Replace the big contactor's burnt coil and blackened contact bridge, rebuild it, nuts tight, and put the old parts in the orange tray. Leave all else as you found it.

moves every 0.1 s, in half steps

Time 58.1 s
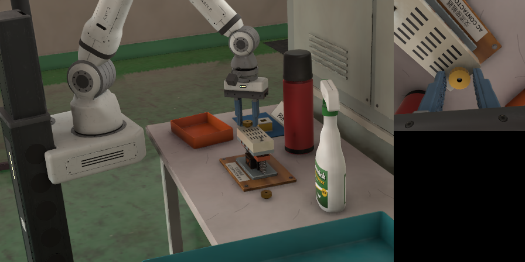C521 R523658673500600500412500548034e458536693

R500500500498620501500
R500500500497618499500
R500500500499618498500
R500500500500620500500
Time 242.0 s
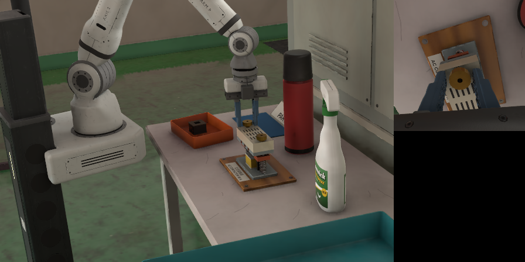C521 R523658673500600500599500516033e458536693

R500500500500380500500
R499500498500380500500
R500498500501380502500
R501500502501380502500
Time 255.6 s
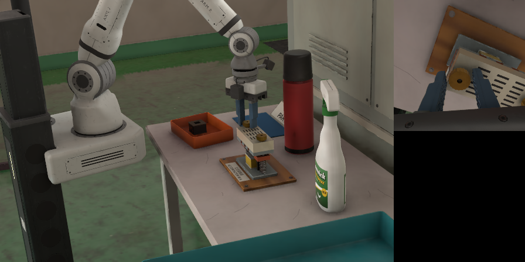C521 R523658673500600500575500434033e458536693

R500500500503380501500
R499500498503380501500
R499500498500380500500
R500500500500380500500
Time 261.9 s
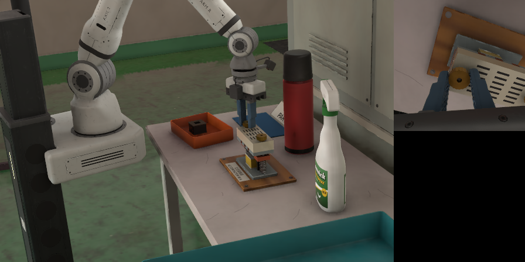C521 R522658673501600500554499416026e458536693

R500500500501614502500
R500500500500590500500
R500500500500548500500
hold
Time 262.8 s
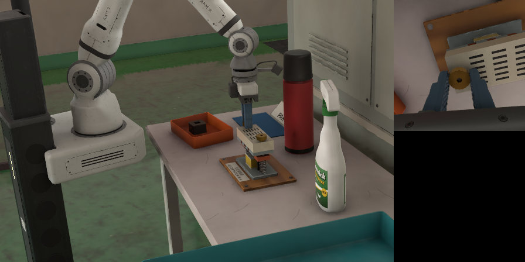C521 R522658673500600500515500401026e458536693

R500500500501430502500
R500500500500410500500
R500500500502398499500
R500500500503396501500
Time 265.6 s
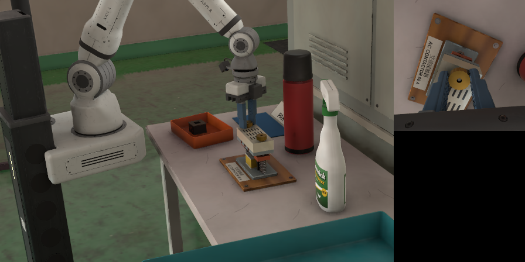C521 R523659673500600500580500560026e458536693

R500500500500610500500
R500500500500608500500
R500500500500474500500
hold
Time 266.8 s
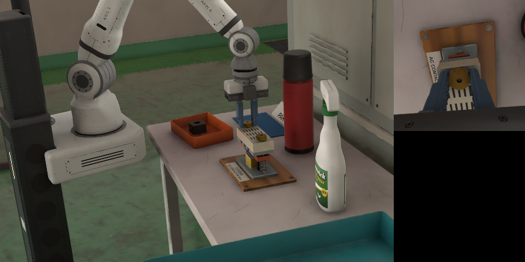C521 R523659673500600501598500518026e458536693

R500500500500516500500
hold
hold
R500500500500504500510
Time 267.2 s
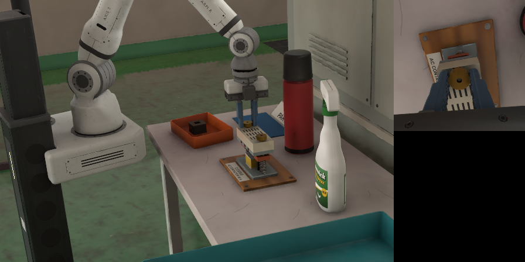C521 R523659673500600501599500516026e458536693

hold
hold
hold
hold
hold
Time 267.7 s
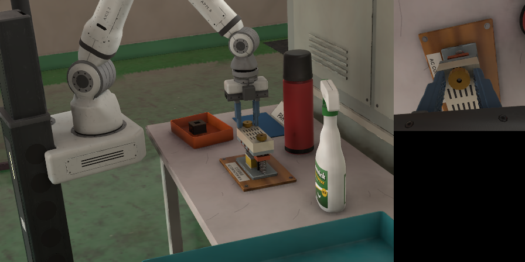C521 R523659673500600501599500514036e458536693

R500484500500500500521
R500464500
R495442498
R489428497
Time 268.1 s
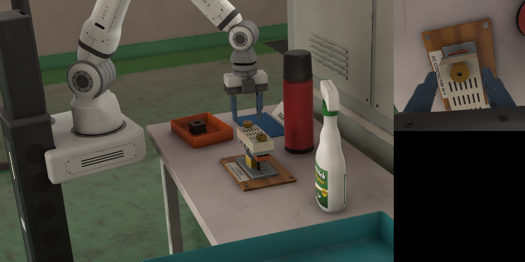C521 R522652673500600501599500514057e454534694

R476426493
R466434491
R463452491
R470470491
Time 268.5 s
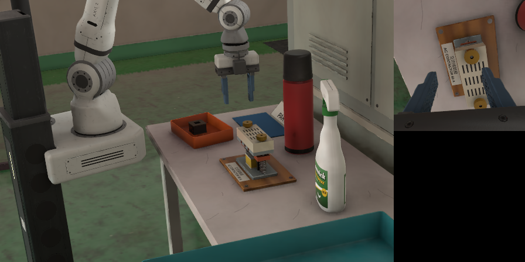C521 R517640672500600501599500514057e443529697

R484486495
hold
hold
hold
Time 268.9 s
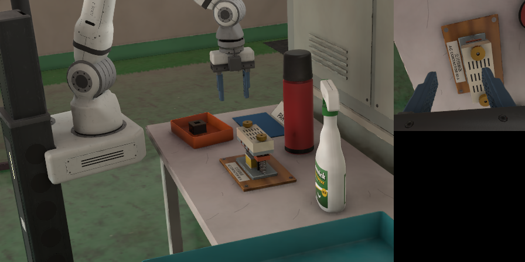C521 R514637671500600501599500514057e441529698

hold
hold
hold
hold
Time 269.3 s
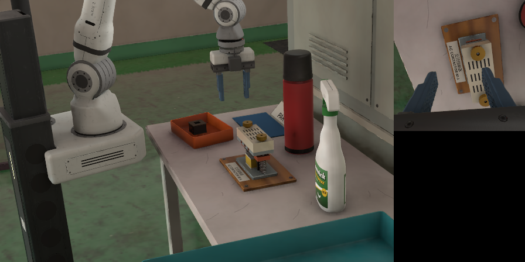C521 R514637671500600501599500514057e441529698

hold
hold
hold
hold
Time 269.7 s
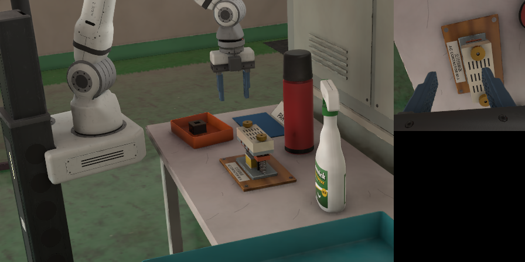C521 R514637671500600501599500514057e441529697

done
